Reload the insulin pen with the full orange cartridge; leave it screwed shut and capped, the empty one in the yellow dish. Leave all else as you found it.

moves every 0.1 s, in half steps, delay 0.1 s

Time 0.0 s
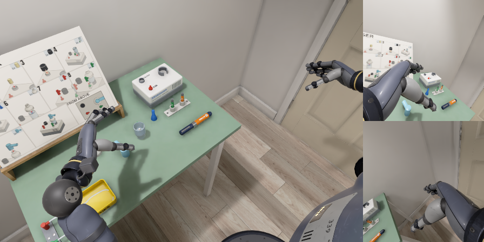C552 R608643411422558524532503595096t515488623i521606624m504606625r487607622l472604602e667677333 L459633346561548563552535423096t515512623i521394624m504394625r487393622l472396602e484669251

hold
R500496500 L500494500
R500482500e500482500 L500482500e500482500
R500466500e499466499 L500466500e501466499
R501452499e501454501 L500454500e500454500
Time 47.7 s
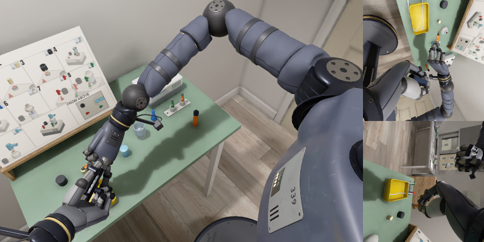C552 R438656332431572496501496400002t516538624i524554626m507556626r490543556l478542551e523589406 L457620310532488594493401489012t515468624i524441625m506442624r490457556l478458551e471572193

B500500517
B500500517
B500500517
B500500517
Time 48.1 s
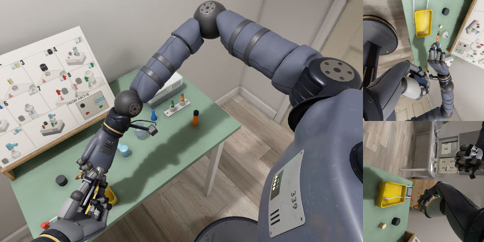C552 R435656325431572493506496400002t516538624i524554626m507556626r490543556l478542551e517589404 L455620304527488595494401489012t515468624i524441625m506442624r490457556l478458551e475572188

B500500517
B500500516
B500500515
B500500513
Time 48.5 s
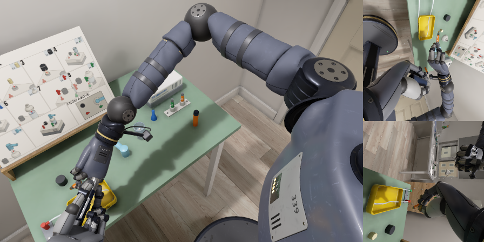C552 R433656318431572489511496401002t516538624i524554626m507556626r490543556l478542551e511589401 L455620298522488597495401489012t515468624i524441625m506442624r490457556l478458551e480572183

B500500511
B500500510
B500500508
B500500506
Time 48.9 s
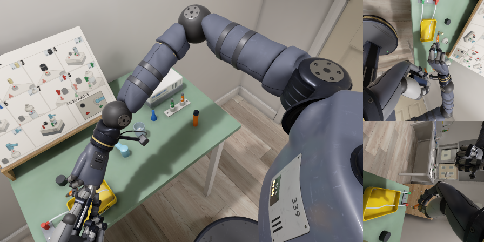C552 R432655314432572487514496401002t516538624i524554626m507556626r490543556l478542551e507589399 L454620294520488597495401488012t515468624i524441625m506442624r490457556l478458551e483572180

Li498508497m501507497
B500500501
B500500502
hold
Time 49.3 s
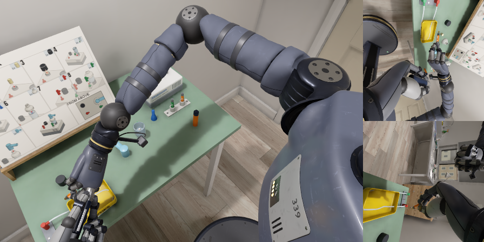C552 R432655313432572487515496401002t516538624i524554626m507556626r490543556l478542551e506589398 L454620293519488597495401488012t515469624i523441625m507442625r490457556l478458551e484572180

B500500502
hold
hold
hold
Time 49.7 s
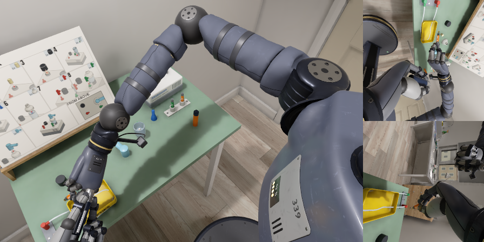C552 R432655312432572486515496401002t516538624i524554626m507556626r490543556l478542551e506589398 L454620293518488598495401488012t515469624i523441625m507442625r490457556l478458551e484572179

R503512504
R505526507
R510548512
R515564516502498500500
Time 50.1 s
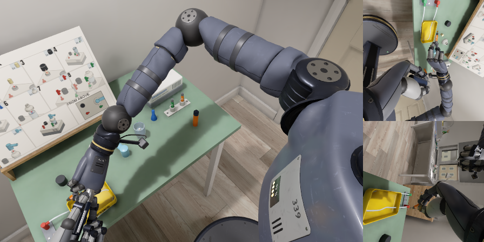C552 R433661313432572486515496401002t516538624i524554626m507556626r490543556l478542551e507593399 L454620293518488598495401488012t515469624i523441625m507442625r490457556l478458551e484572179

R513570514
R508566511
R505560505
R502550502
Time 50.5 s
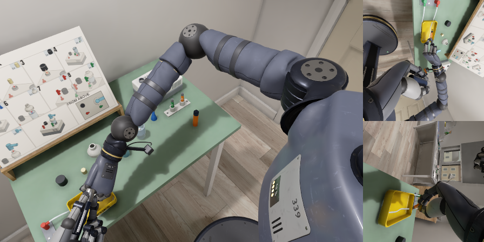C552 R435675316432572486516496401002t516538624i524554626m507556626r490543556l478542551e509605399 L454620293518488598495401488012t515469624i523441625m507442625r490457556l478458551e484572179

R500536498
R500524500 Lt502484495m499507497
R500510500
hold
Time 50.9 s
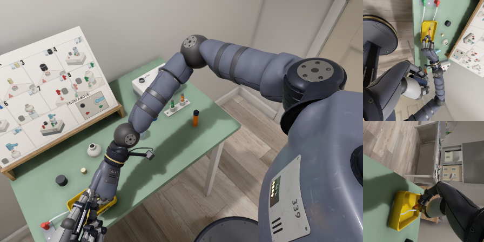C552 R435681316432572487516496401002t516538624i524554626m507556626r490543556l478542551e510610398 L454620293518488598495401488012t515468624i523441625m507442625r490457556l478458551e484572179

hold
hold
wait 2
Rt500505498i499498499m499496498
R500500500498502500500t499500500i500499500m500499500
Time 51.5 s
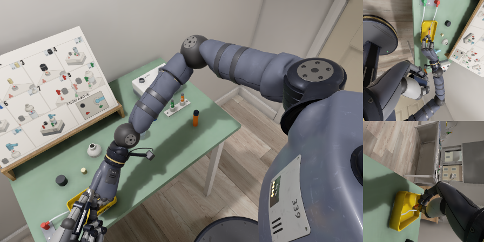C552 R435681316432572486516496401002t516538624i524554626m506556626r490543556l478542551e510610398 L454620293518488597495401488012t515468624i523441625m507442625r490457556l478458551e484572179

Rt500499500i500502500m500502500
R502498500502498500500t500498500i500503500m500503500
R502486500t500497500i500504500m500504500
R505470503t500493500i501509500m500507500r500499502l500499501
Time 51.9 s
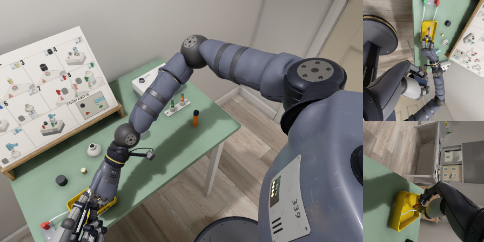C552 R435680316432572486516497401008t515535625i524557626m506559626r490543556l478542551e509609398 L454620293518488598495401488012t515468624i523441625m507442625r490457556l478458551e484572179

R506452513497504494500t500491500i500512500m500509499r500497503l501497503
R507440525496508489500i499509500r500498506l500499504
R503438550493516475500r500499504l500499503
R499440573489526461500m500501500r500500503
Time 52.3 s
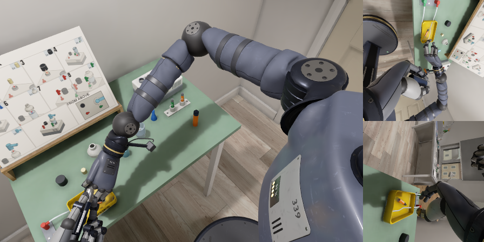C552 R437669322439578488509493401026t515527625i524568626m506568625r490540561l478540555e512599403 L454620293519488597495401488012t515468624i523441625m507442625r490457556l478458551e484572179

R496448590487534454500r500500502l500500503
R494460599489536451500r500500502
R493480603493538450500r500500502l501501503
R492500601495540450500r500500502l501500502
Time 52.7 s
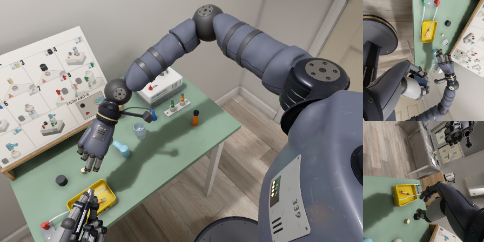C552 R437661342467594494479486403027t515526625i524568626m506568625r490540564l478540558e518592408 L454620293518488597495401488012t515468624i523441625m507442625r490457556l478458551e484572179

R492516599500540453500r500500502
R492522591503538459500
R494520566504528469500r500500501l500499501
R497512541505516481500
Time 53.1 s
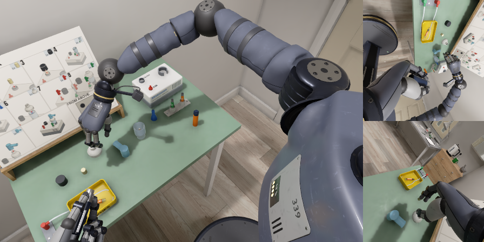C552 R437665361496600499452497412027t515526625i524568626m506568625r490540566l479539559e517590408 L454620293518488598495401488012t515468624i523441625m507442625r490457556l478458551e484572179

R499506518502508491500
Li499507498
R500500500
R500500500
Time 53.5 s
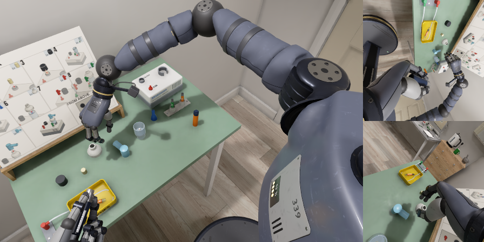C552 R437666364500600500449500414027t515526625i524568626m506568625r490540566l478539560e517589408 L454620293518488598495401488012t516468624i524440625m507442625r490457556l478458551e484572179

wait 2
B500500499
B500500497
B500500495
B500500492
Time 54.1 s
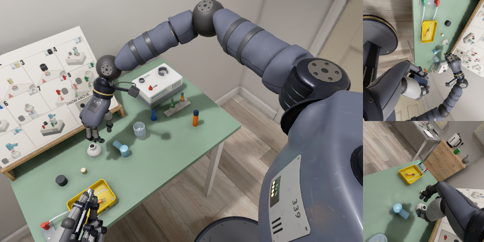C552 R437666364500600500448500414027t515526625i524568626m506568625r490540566l478539560e518589408 L454620293519488597495401488012t516468624i524440625m507442625r490457556l478458551e483572180

B500500490
B500500488
B500500487
B500500485
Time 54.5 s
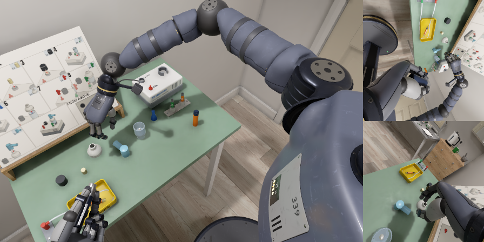C552 R439666368500600500446500416027t515526625i524568626m506568625r490540566l478539560e522589410 L455620297522488597495401489012t516468624i524440625m507442625r490457556l478458551e480572183

B500500484
B500500483
B500500483
B500500483
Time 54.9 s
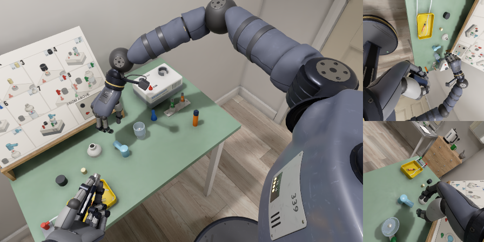C552 R444666375500600500442500419027t515526625i524568626m506568625r490540566l478539560e528589412 L455620303527488596494401489012t516468624i524440625m507442625r490457556l478458551e475572188

B500500483
Lt501485496i498508497 B500500483
B500500484
B500500485
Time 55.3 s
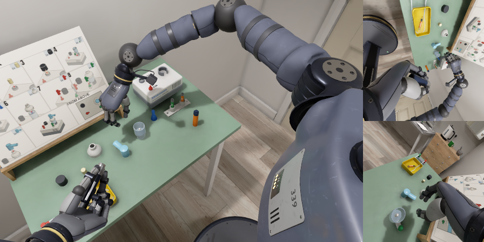C552 R449666381500600500438500422027t515526625i524568626m506568625r490540566l478539560e535589414 L457620309531488594494401489012t516468624i524440625m507442625r490457556l478458551e471572193

B500500486
B500500487
B500500488
B500500490
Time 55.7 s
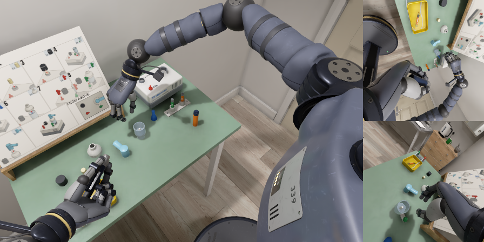C552 R453666386500600500435500424027t515526625i524568626m506568625r490540566l478539560e540589416 L458620314535488593493401489012t516468624i523440625m507442625r490457556l478458551e467572197

B500500493
B500500496
B500500497
hold
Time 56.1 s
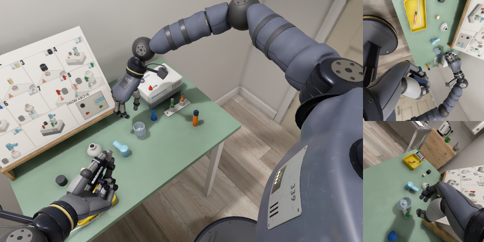C552 R455666389500600500433500426027t515526625i524568626m506568625r490540566l478539560e542589416 L458620316537488592493401490012t516468624i523440625m507442625r490457556l478458551e466572199

B500500498
B500500497
B500500494
B500500491
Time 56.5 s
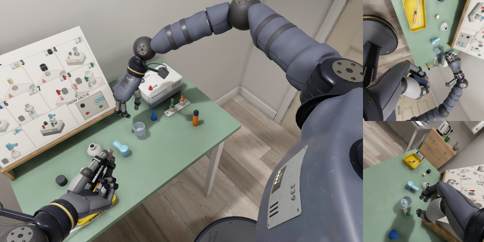C552 R456666390500600500433500426027t515526625i524568626m506568625r490540566l478539560e543589417 L459620317538488592493401490012t516468624i523440625m507442625r490457556l478458551e465572200

B500500489
B500500488
B500500486
B500500485
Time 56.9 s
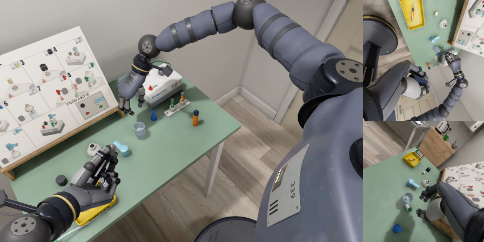C552 R459666393500600500430500428027t515526625i524568626m506568625r490540566l478539560e548589418 L460620321541488590492401490012t516468624i523440625m507442625r490457556l478458551e462572204

B500500484
B500500483
B500500482
Lt500485495 B500500483
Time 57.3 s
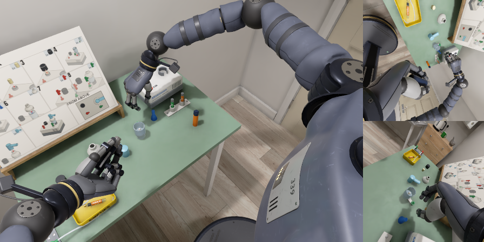C552 R465666399500600500427500432027t515526625i524568626m506568625r490540566l478539560e555589419 L462620326545488588492401490012t516468624i523440625m507442625r490457556l478458551e458572209

B500500483
B500500484
B500500484
B500500485
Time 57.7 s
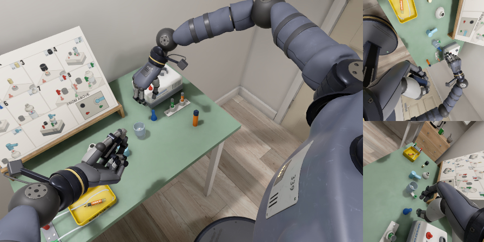C552 R471666404500600500423500436027t515526625i524568626m506568625r490540566l478539560e562589419 L464620332550488586492401491012t515468624i523440625m507442625r490457556l478458551e455572215

B500500486
B500500489
B500500491
B500500492
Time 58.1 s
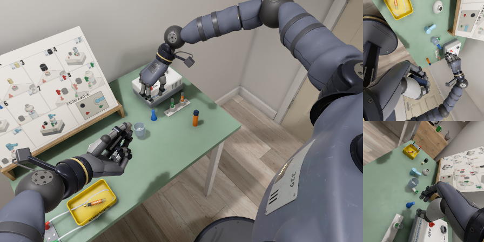C552 R476666408500600500421500439027t515526625i524568626m506568625r490540566l478539560e567589420 L466620336553488584491401491012t515468624i523440625m507442625r490457556l478458551e452572219

B500500494
B500500496
hold
B500500498
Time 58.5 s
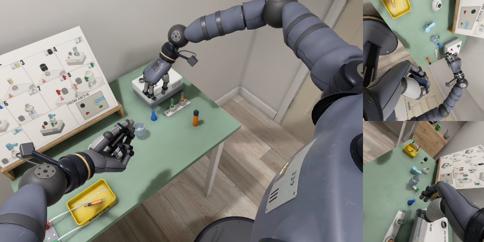C552 R478666410500600500420500440027t515526625i524568626m506568625r490540566l478539560e569589420 L467620338554488583491401491012t515468624i523440625m507442625r490457556l478458551e452572221

B500500497
B500500494
B500500491
B500500489
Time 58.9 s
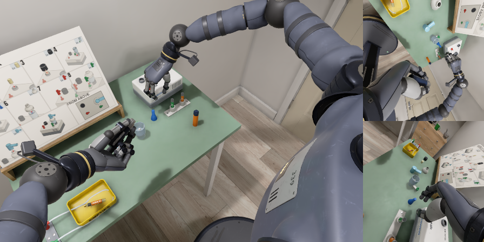C552 R479666411500600500419500441027t515526625i524568626m506568625r490540566l478539560e571589420 L468620339555488582491401491012t515468624i523440625m507442625r490457556l478458551e451572223

B500500487
B500500485
B500500484
B500500484
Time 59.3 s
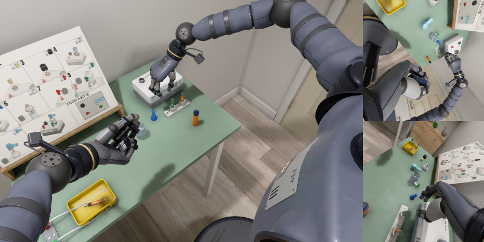C552 R485666415500600500417500444027t515526625i524568626m506568625r490540566l478539560e577589420 L470620343559488580491401492012t515468624i523440625m507442625r490457556l478458551e448572228

B500500483
B500500483
B500500483
B500500484
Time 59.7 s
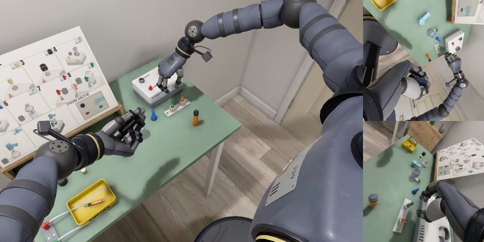C552 R491666419500600500414500448027t515526625i524568626m506568625r490540566l478539560e583589420 L473620348562488577490401492012t515468624i523440625m507442625r490457556l478458551e446572235

B500500485
B500500487
B500500489
B500500490
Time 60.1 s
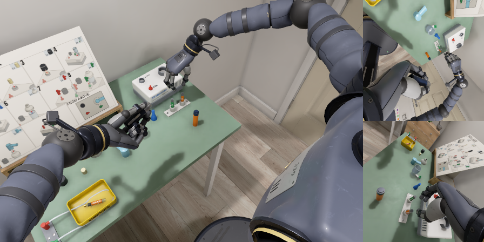C552 R497666422500600500412500452027t515526625i524568626m506568625r490540566l478539560e589589419 L476620353566488574490401493012t515468624i523440625m507442625r490457556l478458551e444572240

Lt501485495i499507498m499508496 B500500492
B500500495
hold
hold
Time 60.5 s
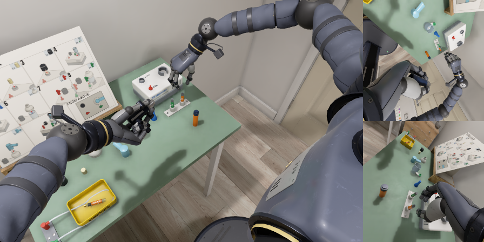C552 R500666424500600500411500454027t515526625i524568626m506568625r490540566l478539560e591589419 L478620355567488573490401493012t515468624i524440625m506442625r490457556l478458551e443572242

hold
R499504499t500501500i500498500m500498500
R500510497
R500518497
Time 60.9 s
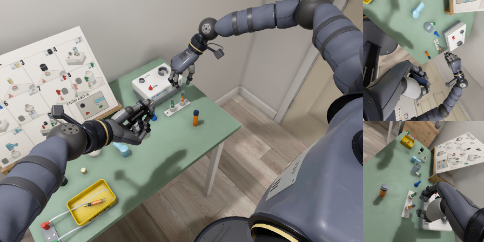C552 R500666424500600500411500454026t515527625i524567626m506567625r490540566l478539560e591590419 L478620354567488573490401493012t515467624i524440625m506442625r490457556l478458551e443572242

R500526494
R499530493
R499532493
R500530497
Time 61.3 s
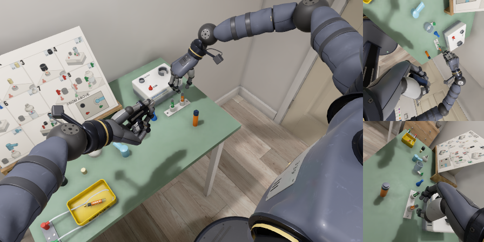C552 R500672422500600500411500454024t515527625i524566626m506566625r490540566l478539560e590593419 L477620354567488573490401493012t515467624i524440625m506442625r490457556l478458551e443572242

R501528499
R500520500
R500512500
R500506500
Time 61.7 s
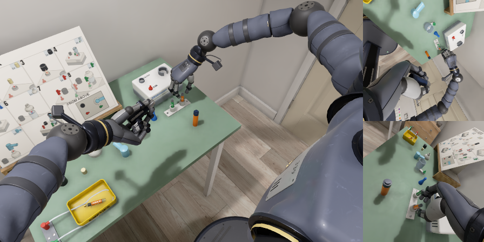C552 R500677422500600500411500454024t515527625i524566626m506566625r490540566l478539560e589596418 L477620354567488573490401493012t515467624i524440625m506442625r490457556l478458551e443572242

hold
hold
hold
R500498500500502500500t500505500i500494500m500495500
R500498500500504500500
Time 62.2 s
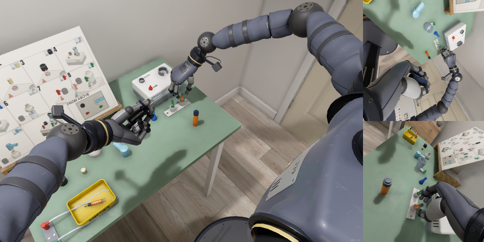C552 R500678422500600500411500454022t515528625i524565626m506565625r490540566l478539560e589596418 L477620354567488573490401493012t515467624i524440625m506442625r490457556l478458551e443572242

R500500500500502500500t500505500i500494500m500495500
R500500500500498500500t499505500i500494500m500495500
Rt499505500i500494500m500495500
Rt500505500i500493500m500495500
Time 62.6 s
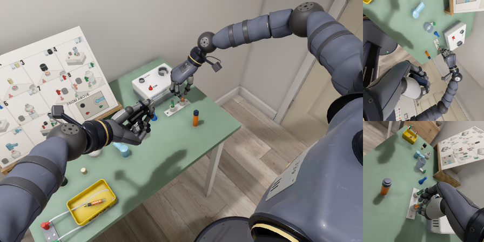C552 R500678422500600500411500454008t515535625i524557626m506558625r490540566l478539560e589596418 L477620354567488573490401493012t515467624i524440625m506442625r490457556l478458551e443572242

Rt500505500i500494500m500495500
Rt500503499i500498499m500499499
Rt501508497i499497498m500497498r500501498l501501498
Rt501511496i499496497m500496497r500500497
